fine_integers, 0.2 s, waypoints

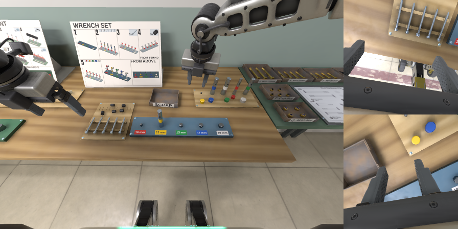R 524 -97 140, 25 -6 -97, -29 -96 -1, 44. L 348 314 169, 17 0 -98, -1 -100 0, 110. Base. Head 0 50. Camera 117 0 429, 64 0 -77, 0 -100 0
52370,-9673,14040,30550,-4528,3994,4385,34832,31416,16864,-31269,156,-2722,11000,0,0,0,4,8714

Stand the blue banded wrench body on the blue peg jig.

59600,-18526,13102,30458,-4520,3867,4384,34820,31379,16931,-31262,154,-2634,11000,-1,1,1,6,8713
